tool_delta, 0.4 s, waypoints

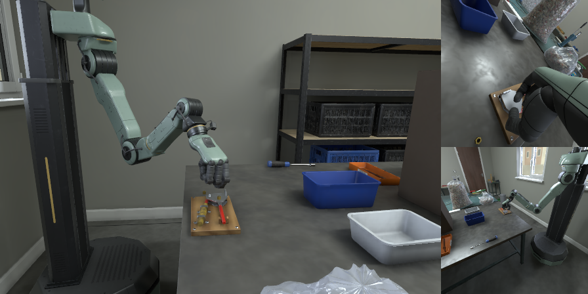R -23 306 800, -7 100 1, 65 6 -76, 5, tips 22 39 129, 24 74 131, 8 52 90, -13 49 80. Base. Camera 361, 0 22 98, 100 -1 0

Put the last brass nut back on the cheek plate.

R509478505497501451501t499500500i500500499m500500500r500500500
